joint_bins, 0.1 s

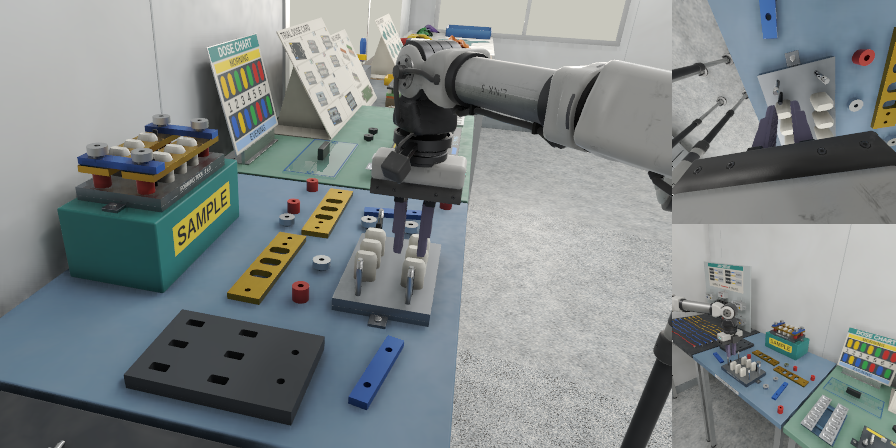R joints -75 107 79 130 70 87 -141, 590 42 97, 0 0 -100, 100 -8 0, 20. Torso joints 596. Base. Camera 596 683 429, 13 -89 -44, -99 -16 4

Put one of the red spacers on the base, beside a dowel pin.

135 128 130 115 129 131 133 80 128 128 128 128
